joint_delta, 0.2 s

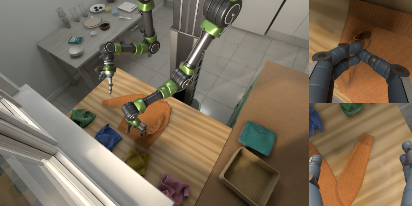R joints 19 -10 130 38 -88 93, 484 -292 1007, 46 -19 -87, -39 -92 0, 126, tips 0 -75 146, 12 74 147, -12 74 147. L joints -21 25 69 11 -88 122, 574 66 870, -8 46 -89, 16 -87 -46, 0, tips 0 5 142, 12 -6 144, -12 -6 144. Torso joints 698. Base. Camera 820 407 1833, -40 -35 -85, -57 82 -7

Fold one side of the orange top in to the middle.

L480528406480558510500t500487493i500511495m500511495 B500500500
